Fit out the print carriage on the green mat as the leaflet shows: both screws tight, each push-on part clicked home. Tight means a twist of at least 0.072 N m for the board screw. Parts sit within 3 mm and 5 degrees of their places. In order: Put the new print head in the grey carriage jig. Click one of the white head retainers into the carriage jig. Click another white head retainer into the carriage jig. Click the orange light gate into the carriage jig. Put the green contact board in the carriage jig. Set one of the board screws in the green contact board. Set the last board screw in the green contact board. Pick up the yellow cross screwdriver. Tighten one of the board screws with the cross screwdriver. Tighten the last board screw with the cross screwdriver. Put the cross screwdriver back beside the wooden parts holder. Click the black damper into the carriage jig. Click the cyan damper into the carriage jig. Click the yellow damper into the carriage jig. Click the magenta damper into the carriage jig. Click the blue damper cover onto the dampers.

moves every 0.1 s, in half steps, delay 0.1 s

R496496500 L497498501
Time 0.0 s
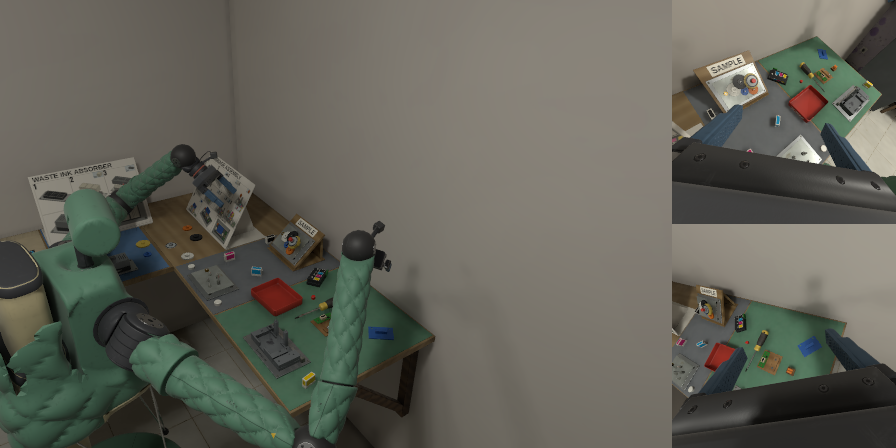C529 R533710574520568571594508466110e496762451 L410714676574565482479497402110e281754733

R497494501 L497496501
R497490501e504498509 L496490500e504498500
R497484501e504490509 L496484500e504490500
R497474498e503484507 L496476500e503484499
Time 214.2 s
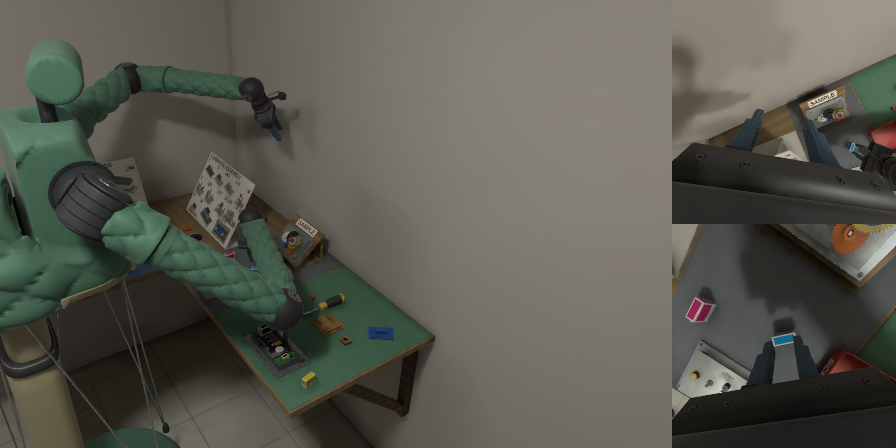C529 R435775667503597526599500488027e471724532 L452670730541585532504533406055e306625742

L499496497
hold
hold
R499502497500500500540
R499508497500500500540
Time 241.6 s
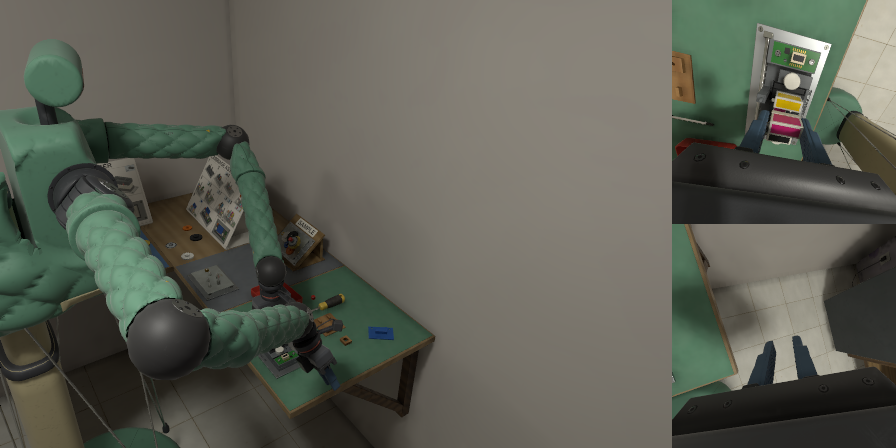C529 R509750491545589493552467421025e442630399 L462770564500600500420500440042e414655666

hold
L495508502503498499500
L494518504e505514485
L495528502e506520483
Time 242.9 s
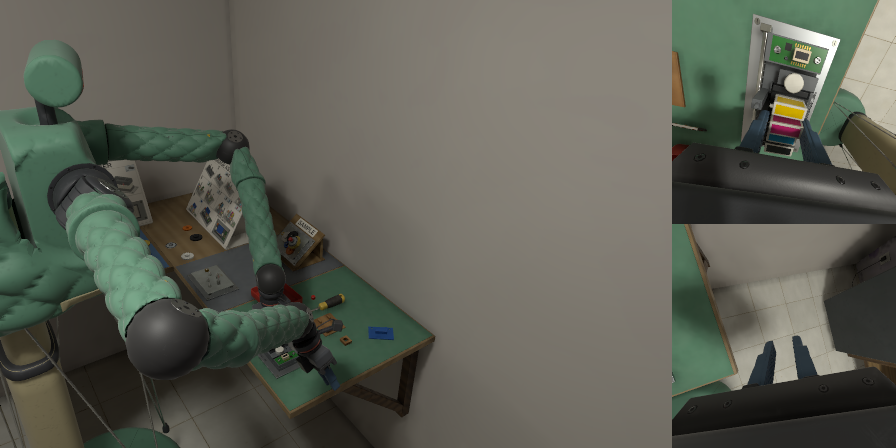C529 R509750491545589493552468421025e441630399 L461777565500600501420501440042e415658664

L498512499
L497512501
L497510501
L497516501
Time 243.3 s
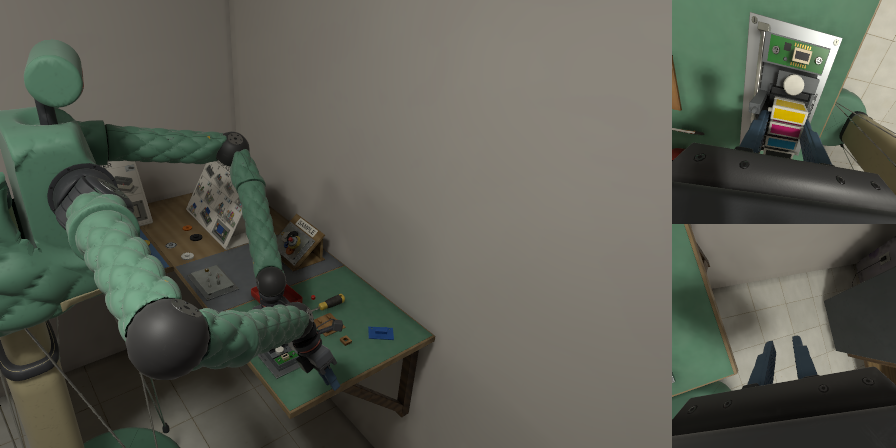C529 R509750491545589493552468421025e441630399 L461779565500600501420500441042e415660663

hold
hold
L497504501
L497496501
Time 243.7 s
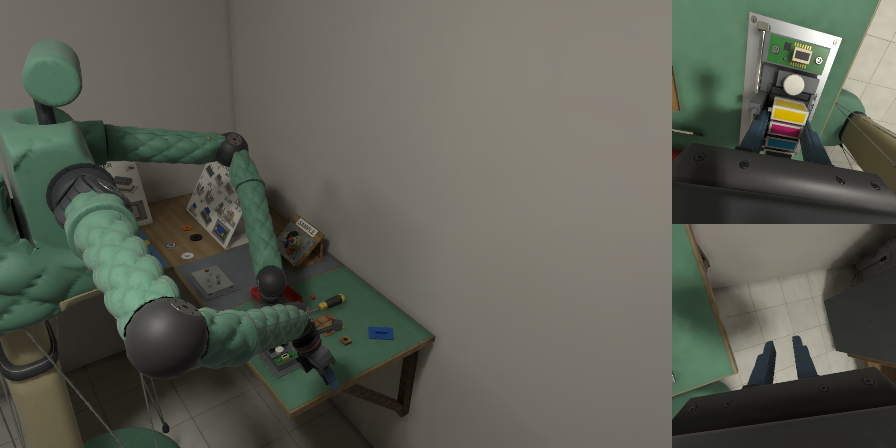C529 R509750491545589493552467421025e442630399 L461779565499600500420499441042e415660663

R497496501 L497494501
hold
hold
L497494501503498499511
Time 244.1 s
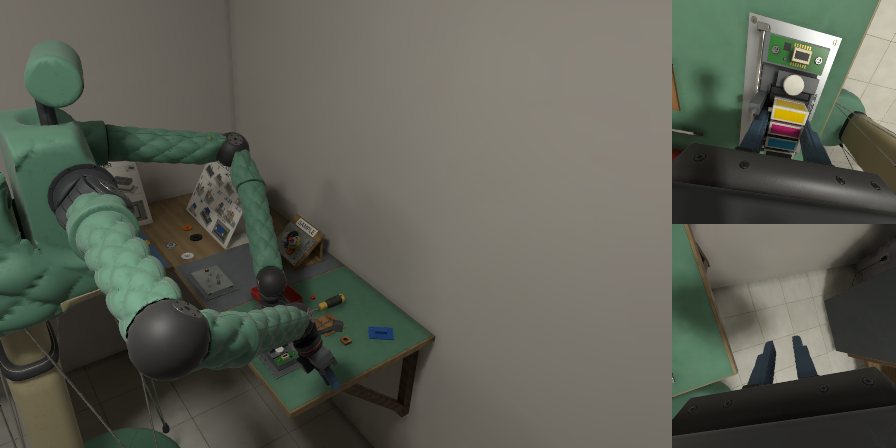C529 R510750491545589493552468421025e442630399 L461779565499600500420500441042e415660664

hold
L497494501500500500500
hold
L497492501
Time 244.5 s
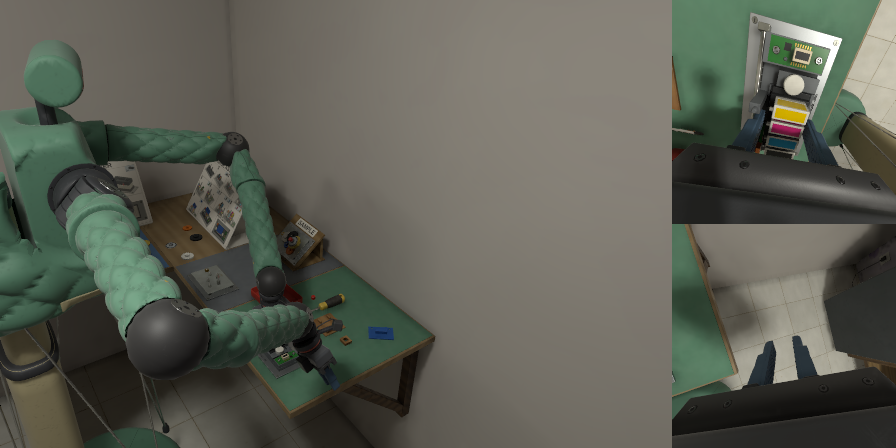C529 R509750491545589493552468421025e441630399 L461779565500600500420500440053e415660664

L498470499
L504442502501498498500
L529424509499490488500
L555422514495484478500
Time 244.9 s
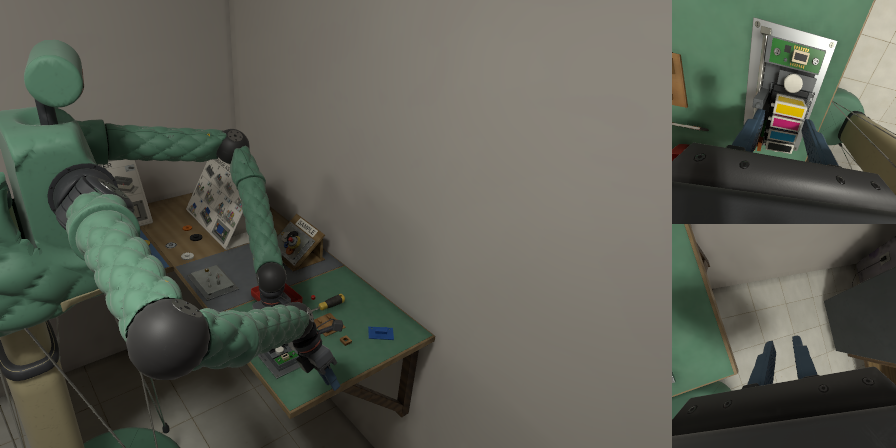C529 R510750491545589493552468421025e442630399 L462773565500600500420500440053e415656665

L584440523492476470500e496470514
L603462529490472465500
L612476529489470466500
L614482530488468468500
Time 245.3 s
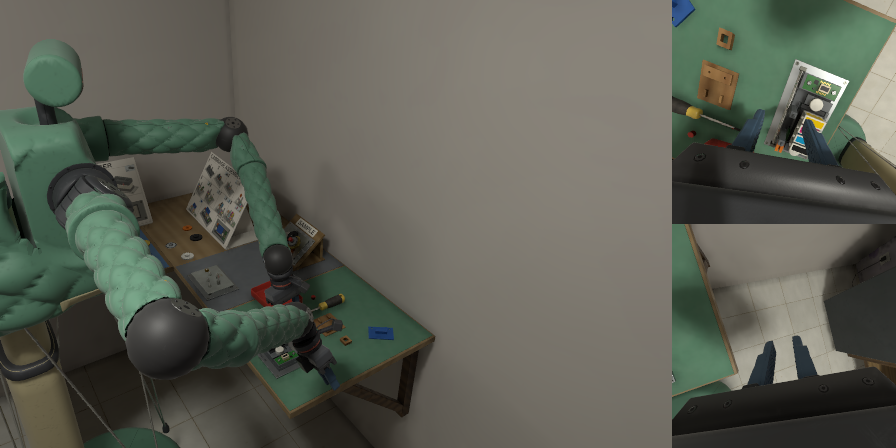C529 R509750491545589493552467421025e442630399 L478761569519598497431511428053e413649669

L613486532488468473500
L612488534488468479500e506534483
L607492531487470485500
L607496531488470488500
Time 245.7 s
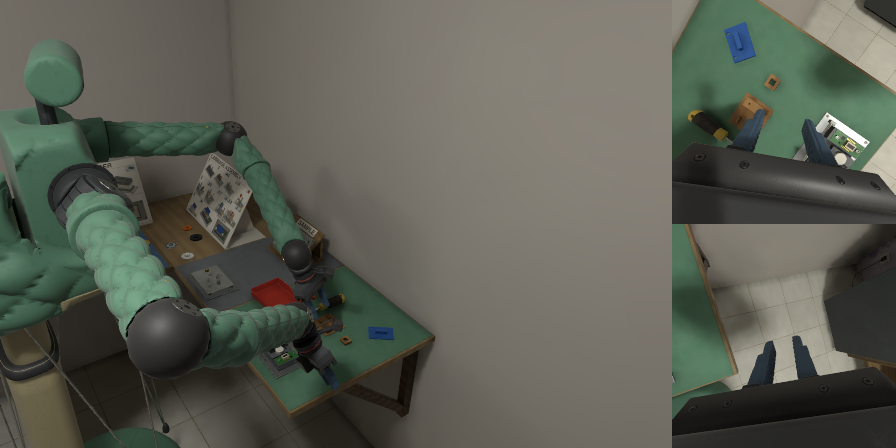C529 R509750491545589493552468421025e442630399 L502759575538593496452515414053e413653670

L609502532489468491500
L605506530490470493500
L606510533487470494500e521548435
L602514531486470496500
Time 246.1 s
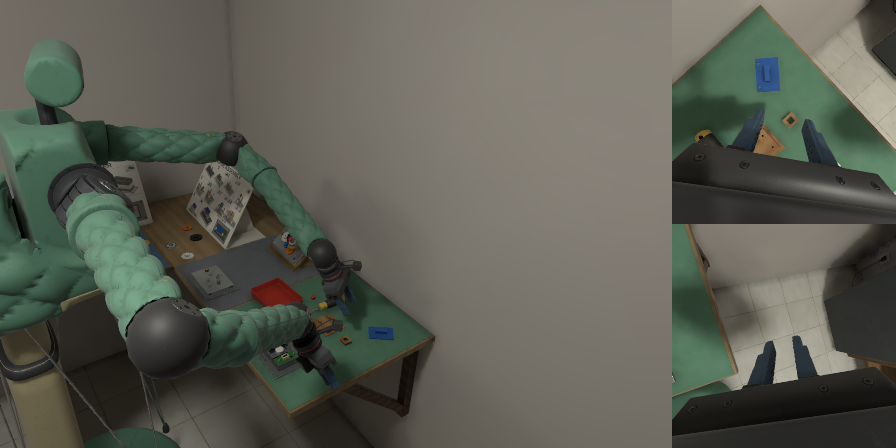C529 R509750491545589493552467421025e441630399 L525759581544590497473510404053e415661664

L596522531488472497500
L583532525491476496500
L560548518494482495500
L536560512495488496500
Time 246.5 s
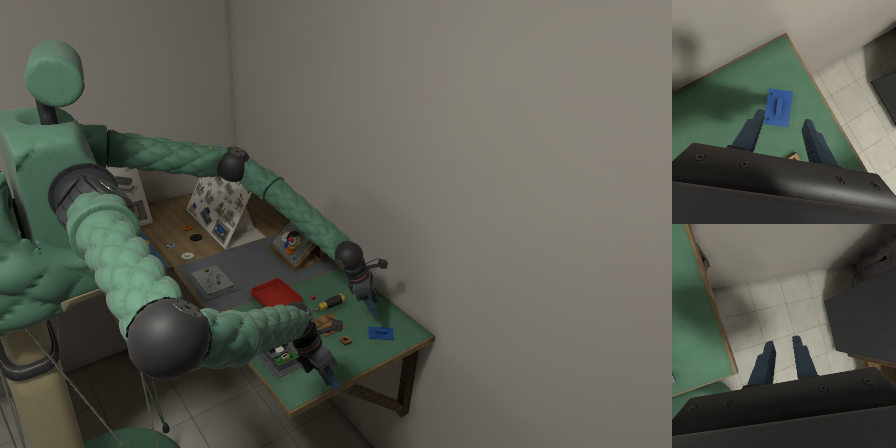C529 R509750491545589493552468421025e441630399 L546764588546589498492502400053e418670651

L515562507
L501552503
L496530500
hold
